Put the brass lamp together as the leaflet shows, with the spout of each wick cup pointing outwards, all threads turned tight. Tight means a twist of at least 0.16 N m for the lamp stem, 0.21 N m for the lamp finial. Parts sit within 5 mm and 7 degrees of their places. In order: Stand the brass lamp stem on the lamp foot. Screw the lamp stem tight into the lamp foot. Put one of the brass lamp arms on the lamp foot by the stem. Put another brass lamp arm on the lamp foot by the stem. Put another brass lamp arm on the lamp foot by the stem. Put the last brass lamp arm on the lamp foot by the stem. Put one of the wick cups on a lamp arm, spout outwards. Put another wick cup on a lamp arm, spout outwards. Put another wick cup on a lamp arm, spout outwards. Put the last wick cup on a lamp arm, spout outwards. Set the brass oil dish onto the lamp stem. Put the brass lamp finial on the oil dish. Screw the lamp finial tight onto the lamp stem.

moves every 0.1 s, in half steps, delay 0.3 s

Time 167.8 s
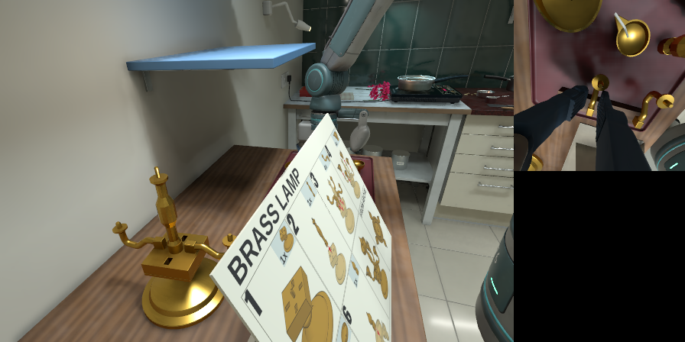C527 R537594409496599488594500467020e578453376

hold
hold
hold
R500498500501502502480
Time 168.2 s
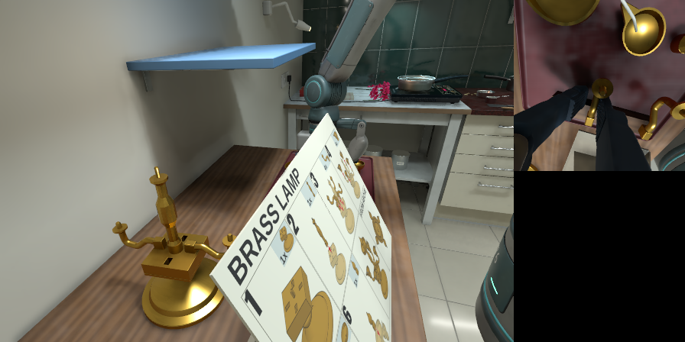C527 R537598408496599488595500467020e577455377

hold
R501498497500500500500
hold
hold
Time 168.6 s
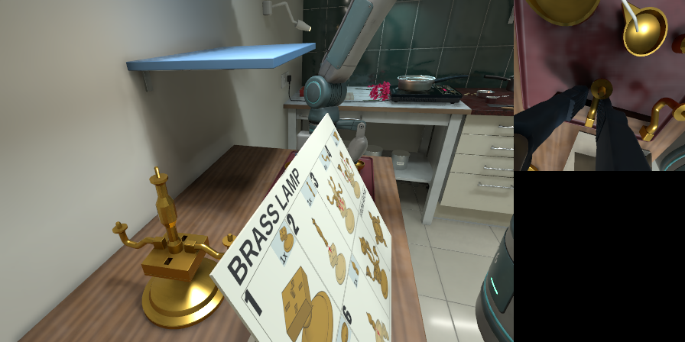C527 R537598408495599488594501467019e577455377

hold
hold
hold
R501490497
R501478497
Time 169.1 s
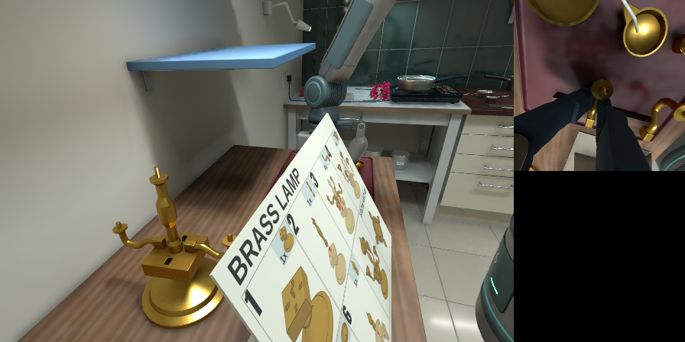C527 R537598408496599488594500467010e577455377

R501456497
R502438495
R511420488502494499500
R517408481502490499500
R525398473502488499500
